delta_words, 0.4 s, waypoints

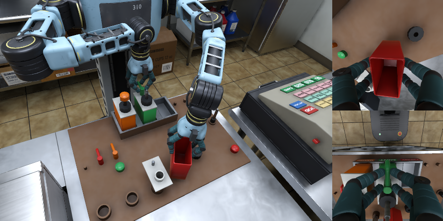R -49 537 590, 0 100 0, 89 0 45, 7, tips 18 -12 129, 19 12 129, -19 16 131, -19 -16 130. L 107 569 344, -13 99 -11, 99 12 -7, 50, tips 18 33 130, 19 -33 131, -19 -34 131, -19 33 131. Base. Camera 703, 7 75 66, 100 -9 0

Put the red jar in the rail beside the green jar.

R up 5 tipaway 0 open 18t500491501i500509501m500506500r500494500 L right 0 close 15t500481496i500533490m500533489r500468490 B500500500
